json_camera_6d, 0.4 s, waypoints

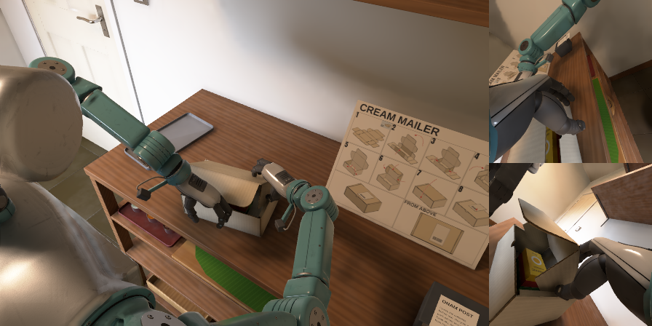R 50 59 1015, -28 27 92, -45 -88 12, 55, tips 15 13 124, 21 83 125, 4 83 125. L -89 140 925, 4 74 68, -97 -12 19, 45, tips 15 -16 125, 21 -77 125, 4 -77 126. Base. Camera 847, -3 -74 -68
{"right": {"position": [0.050, 0.059, 1.015], "rotation": [-0.847, 0.384, -0.368, -0.453, -0.884, 0.120], "gripper": 0.055, "thumb": [0.015, 0.013, 0.124], "index": [0.021, 0.083, 0.125], "middle": [0.004, 0.083, 0.125]}, "left": {"position": [-0.089, 0.140, 0.925], "rotation": [-0.225, 0.666, -0.711, -0.974, -0.124, 0.191], "gripper": 0.045, "thumb": [0.015, -0.016, 0.125], "index": [0.021, -0.077, 0.125], "middle": [0.004, -0.077, 0.126]}, "base": [0.000, 0.000, 0.000]}

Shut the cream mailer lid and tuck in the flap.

{"right": {"position": [0.050, 0.065, 1.019], "rotation": [-0.846, 0.385, -0.369, -0.455, -0.882, 0.121], "gripper": 0.059, "thumb": [0.014, 0.007, 0.125], "index": [0.021, 0.080, 0.126], "middle": [0.004, 0.082, 0.125]}, "left": {"position": [-0.083, 0.117, 0.923], "rotation": [-0.225, 0.666, -0.711, -0.974, -0.125, 0.191], "gripper": 0.046, "thumb": [0.015, -0.017, 0.124], "index": [0.021, -0.076, 0.125], "middle": [0.004, -0.077, 0.125]}, "base": [0.000, 0.000, 0.000]}
